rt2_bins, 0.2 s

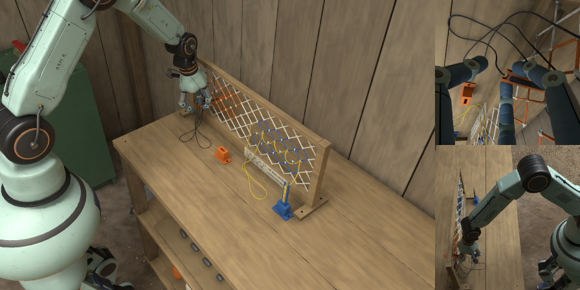R 539 73 939, 21 -2 -98, 97 -10 21, 30, tips 0 -35 147, 15 7 148, -15 7 149. Base. Camera -58 -832 1742, 44 59 -68, 80 -60 -1

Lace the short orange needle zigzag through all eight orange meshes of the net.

0 129 128 127 128 128 128 229 128 128 128 128 128 128 128 128 128 128 128 128
